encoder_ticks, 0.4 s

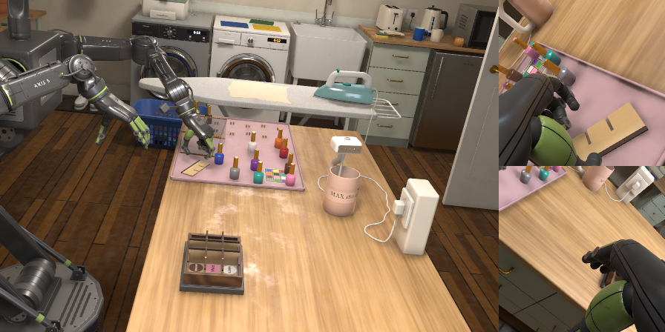R joints 141 86 -120 131 84 -74 39, 387 -313 1057, 0 0 -100, 99 15 0, 96, tips 15 -12 123, 21 106 124, 4 106 125, -13 107 122, -28 104 102. L joints 91 22 -104 86 64 -48 50, 576 11 894, 0 -1 -100, -89 46 0, 38, tips 15 -10 117, 16 -80 113, 6 -44 74, -10 -40 66, -21 -39 60. Torso joints 397. Base. Camera 644 -1650 1626, 6 91 -41, 99 -2 11
3653,3025,681,3541,3000,1211,2488,96,15,-12,123,21,106,124,4,106,125,-13,107,122,-28,104,102,3086,2299,865,3022,2779,1497,2614,38,15,-10,117,16,-80,113,6,-44,74,-10,-40,66,-21,-39,60,397,0,0,2048

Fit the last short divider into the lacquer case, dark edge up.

3653,3025,681,3541,3000,1211,2488,96,15,-12,123,21,106,124,4,106,125,-13,107,122,-28,104,102,3082,2297,863,3020,2770,1496,2624,31,15,-14,108,15,-79,109,6,-44,74,-10,-40,66,-21,-39,60,397,0,0,2048
